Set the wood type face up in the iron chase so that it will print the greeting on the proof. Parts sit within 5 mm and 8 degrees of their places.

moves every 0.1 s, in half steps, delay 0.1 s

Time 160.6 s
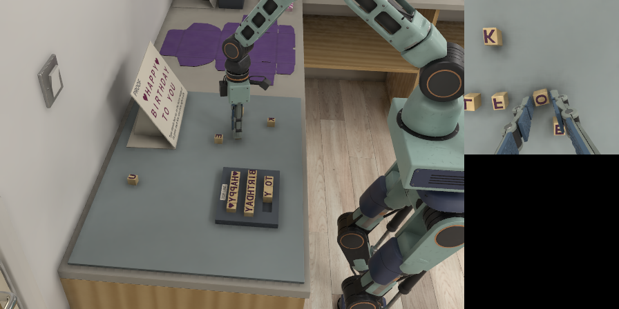C540 R507734555500600500514500401032e556597527

R500500500
R500500500500500500482
hold
hold
hold
hold
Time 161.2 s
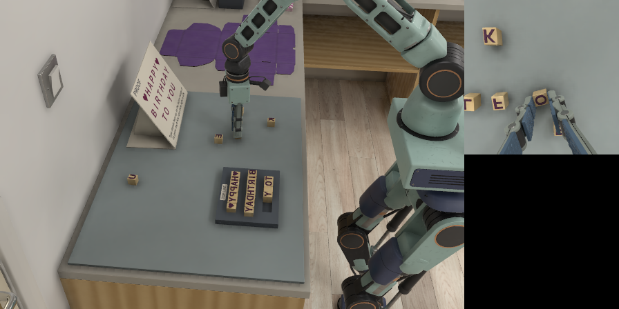C540 R507734555500600500514500401023e556598527

hold
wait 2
R500474500
R500452497e524470496
R504454487500494500500
R508468474500484500500
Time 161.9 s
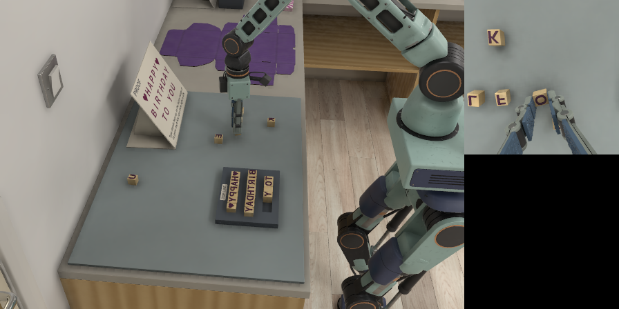C540 R507729554500600500514500401023e559594526

R514462449500468500500
R518452425500456500500
R523464405500450500500
R527486392500446497500
R529500388500446497500
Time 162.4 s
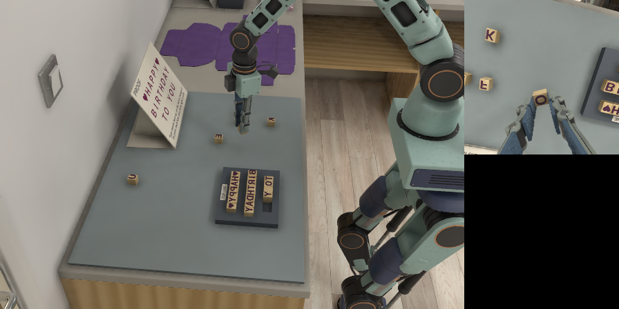C540 R511718538499600500544501410023e567583519

R529500391499448499500
R530500389499446499500e518482470
R529500388500446500500e515486470
R527504389500448500500
R527508389499446499500
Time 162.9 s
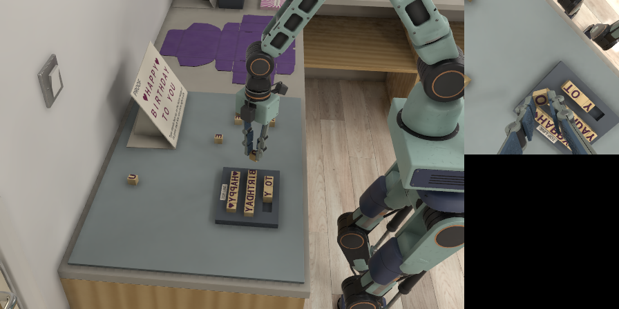C540 R520718508499600501583501445023e572578508

R527522395499446499500
R526532405497452500500
R520528430497466500500
R509518459500478500500
R504514482
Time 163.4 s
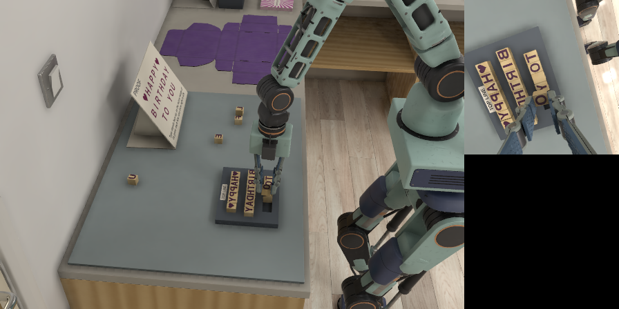C540 R527724482499600500599501487023e571579498

R501510496
R501506501497500500500
hold
R499500501500500500500
hold
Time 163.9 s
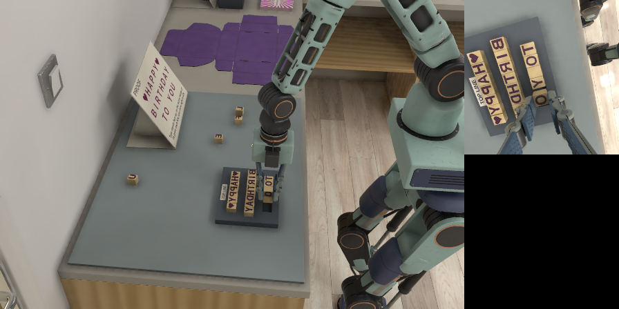C540 R528726480500600499600500492023e569581497

R500502500
R501510501
R501518504
R500518503
R500516500
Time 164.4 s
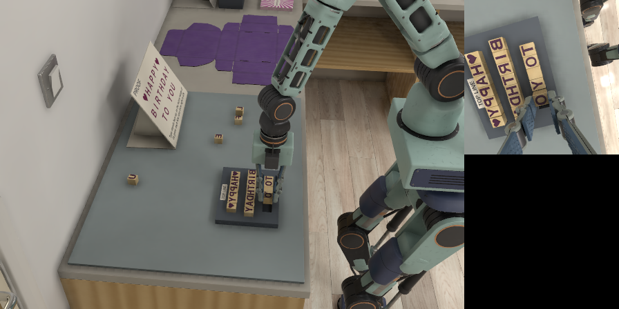C540 R528728480500600500600500491023e568582496

R500516503
R499516504
hold
R501502501
hold
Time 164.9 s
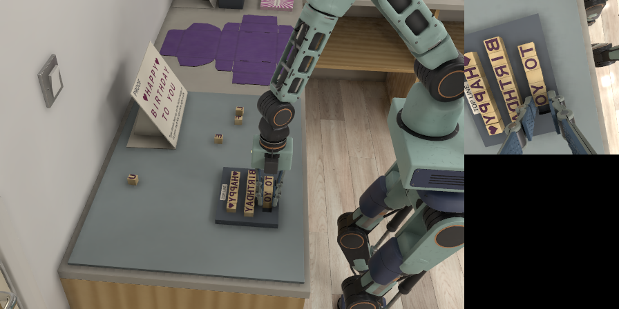C540 R528732481500600500600500492023e565584496

hold
R501500501500500500510
R500500500500500500509
hold
R500500500
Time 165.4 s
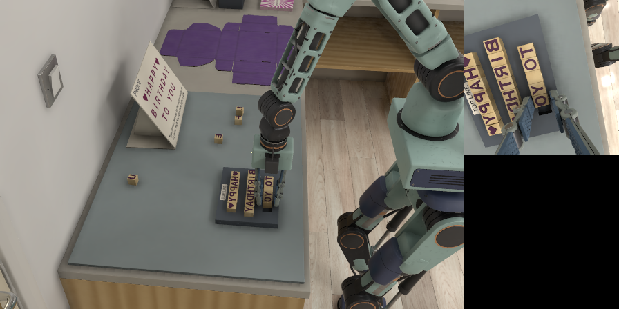C540 R528732481499600500600501492032e565584496

hold
hold
hold
R500480500
R497462500500500500503
R489462503
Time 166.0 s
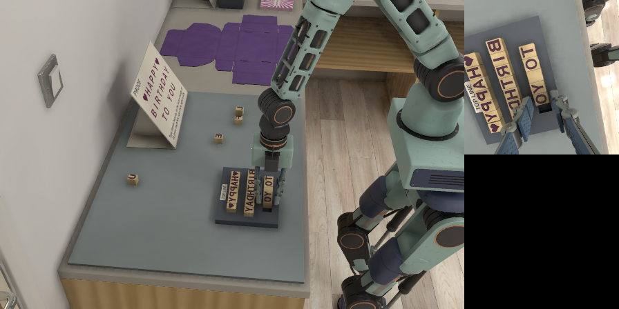C540 R528729481499600500600501492033e566583496

R473472507501502501500
R442470513500502503500
R417466519497504506500e488508530
R401478526497504506500
R390494529497504506500
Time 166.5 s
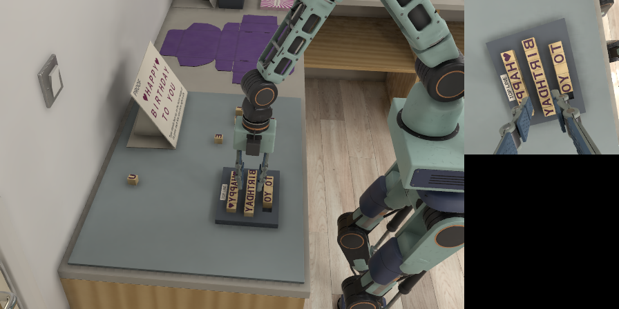C540 R513720484496600499599504489035e568581500

R386502528497504509500
R389502528497504509500
R390500529497504509500
R387500529497504509500e456554522
R384500529497504509500e454562522
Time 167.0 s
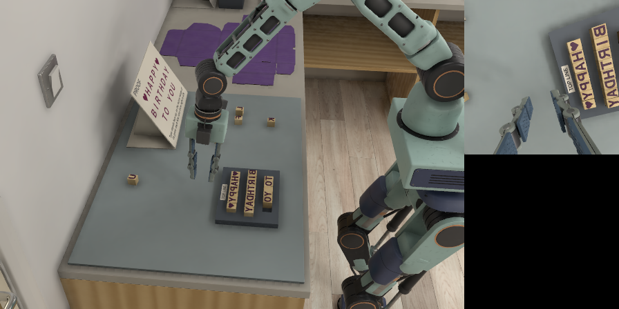C540 R482720492491600496599509485035e556593506

R389502528497504509500e455568517
R389504528497504509500e455576512
R389508528497504509500e453588508
R391522525497504509500e453606505
R403534522499504510500e456618502
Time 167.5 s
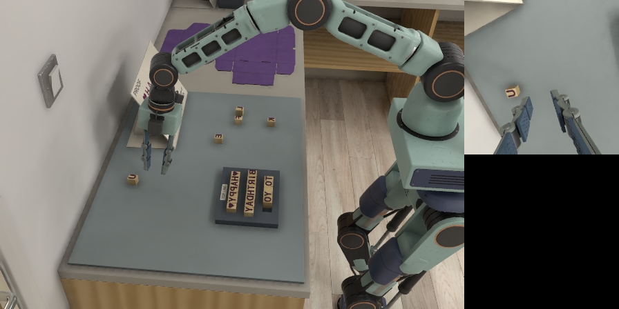C540 R451721499485599494597513481035e543614510

R429530518
R458518509
R479506502
R492504500500500503500
hold
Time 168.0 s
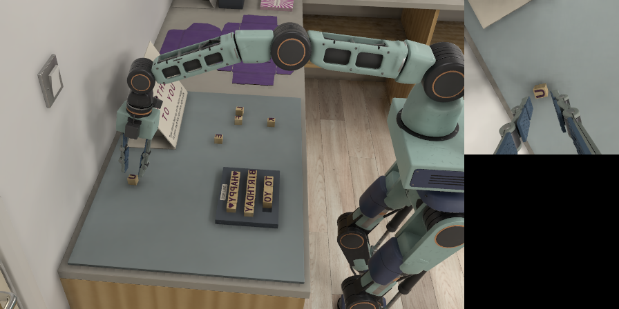C540 R437727503482598494597516480035e536639509

hold
R497518500
R494536500
R494536497
R496520499
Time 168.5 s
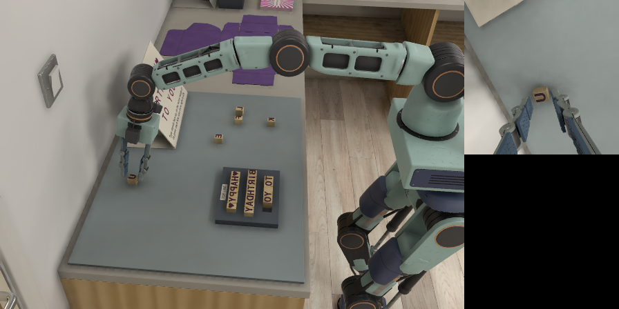C540 R437732503482598493597517480035e535643509

R497508500
hold
hold
R501500499500500500479
hold
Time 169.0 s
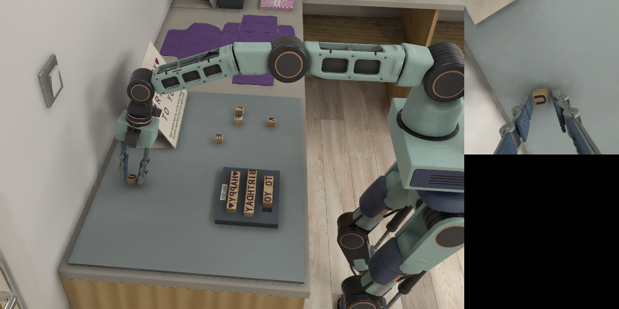C540 R436734502481598493596517480035e535646508

hold
hold
hold
hold
R499474501
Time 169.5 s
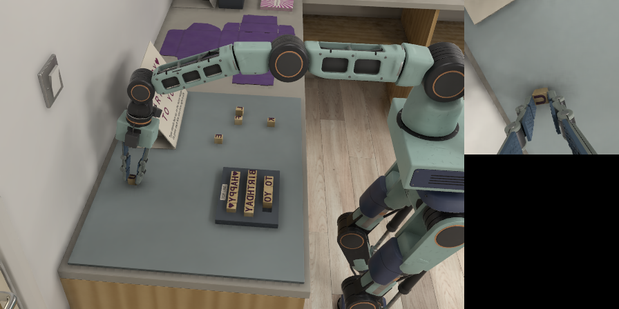C540 R436734502481598493596517480024e535646508

R501452501
R511452497
R525468491
R548464485500498500500
R570456479500496500500
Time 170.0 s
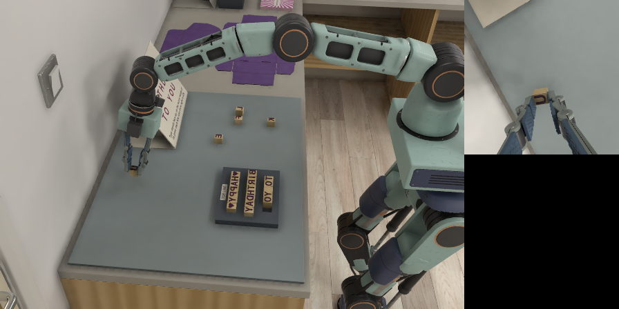C540 R440724501481598494596517480024e537633509

R592462472499496499500
R607486468499496496500
R616500465
R617502463500496497500
R618502465501496496500e552432492
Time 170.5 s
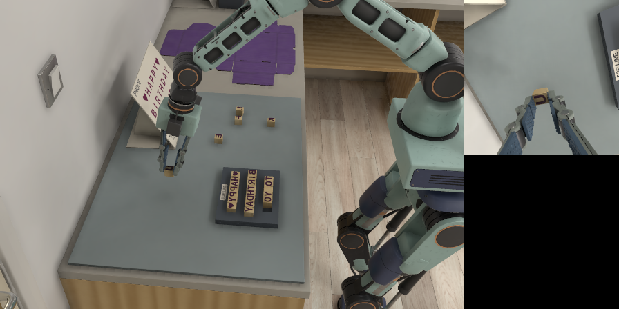C540 R467718493480598493597518483024e550601509

R616502465500496494500e549442492
R617502463499496496500
R617502463500496497500
R617504463500496497500
R614506463500496497500
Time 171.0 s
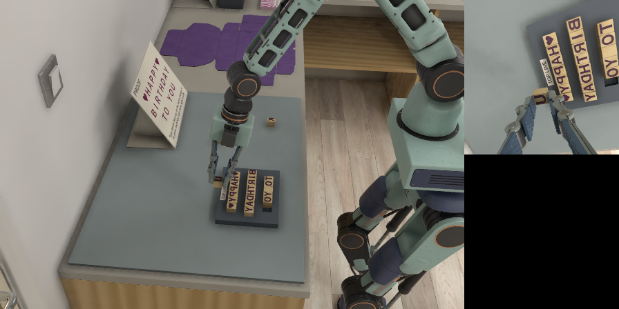C540 R500718484481598492597518487024e565584505

R610518465500494497500
R604530468
R579532477500498497500
R551522485500498497500
R525514491
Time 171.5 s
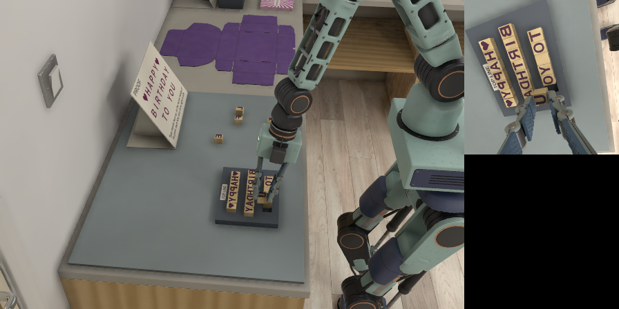C540 R526724476482598492598517490024e575577497

R508512497
hold
R500504500
hold
hold
R500510500
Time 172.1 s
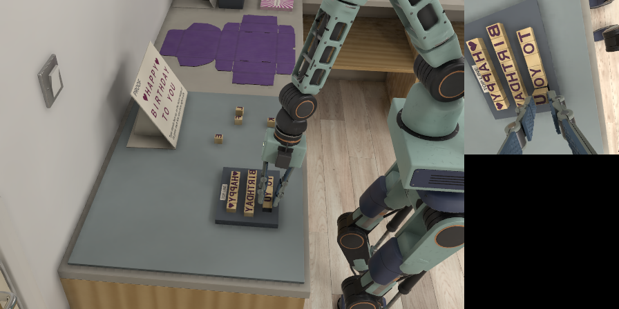C540 R528726475483598492598516490024e574578495

R500518500
R499520501
R500516500
R500516500
R500514500
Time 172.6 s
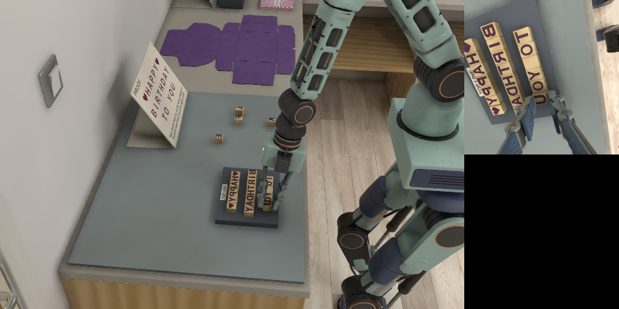C540 R528730476483598492598516490024e570580494

R500508500
hold
R500502500
hold
R500502500500500500510
R500502500500500500508
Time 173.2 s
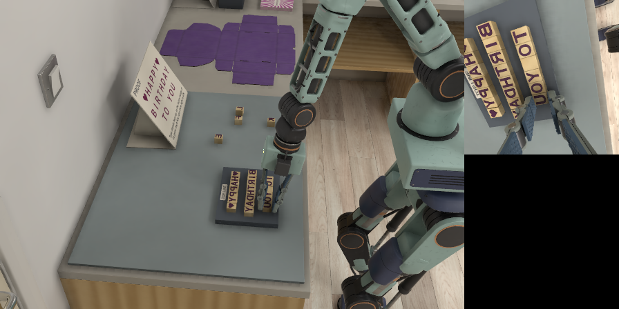C540 R528732476483598492598516490024e569581493

hold
hold
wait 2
R500484500
R500466500500500500511
R504436499
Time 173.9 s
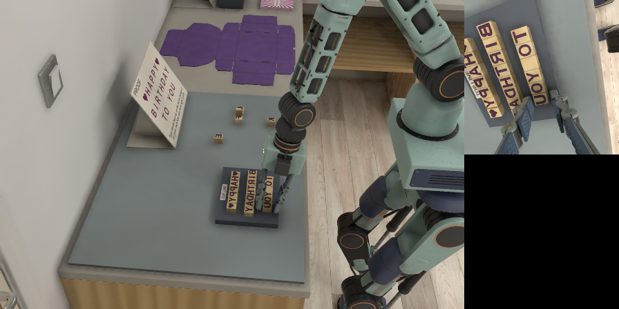C540 R528731476483598492598516490032e570581494

R507410499499500499540e574448533
R514392500e592446537
R520392500501500499540e601452526
R523394497501500499538
R525400497500500500534
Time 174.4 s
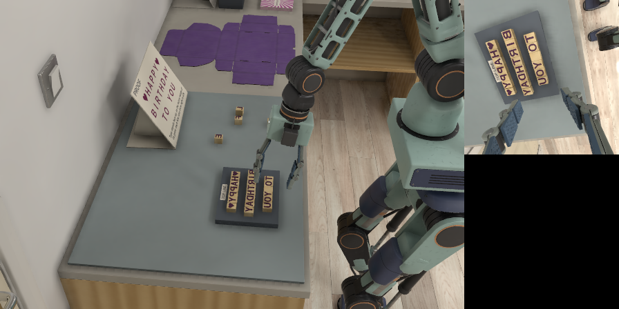C540 R531707475483598492598516490076e591568501

R520428497
R513458498
R504480499500500497500
R501494499
hold
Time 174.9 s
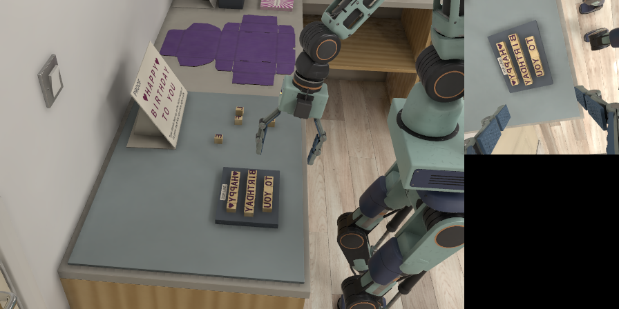C540 R535689475483598492598516490110e609563502

hold
hold
hold
hold
hold
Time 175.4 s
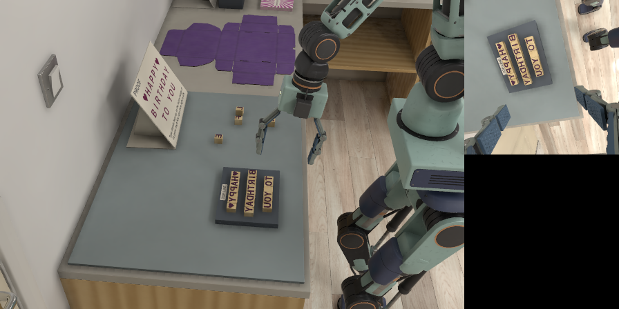C540 R535689475484598492598516490110e609563502

hold
hold
hold
hold
hold
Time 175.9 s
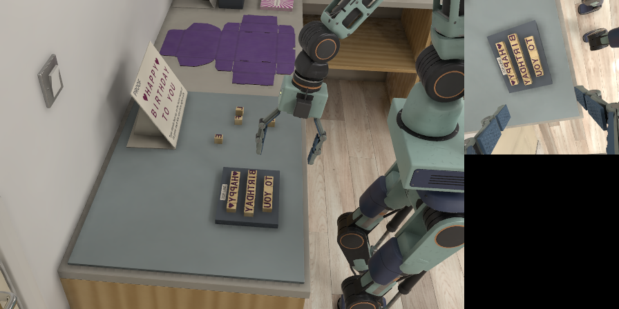C540 R535689475484598492598516490110e609563502

done
